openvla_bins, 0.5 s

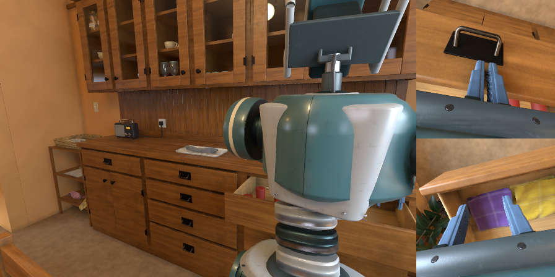R 637 230 801, 3 98 20, -87 -7 49, 50. L 382 309 910, 23 82 52, -87 -6 49, 6. Base. Camera 599, -3 -98 -20

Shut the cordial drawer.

128 128 128 128 128 128 116 139 125 146 142 130 120 19 128 128 128
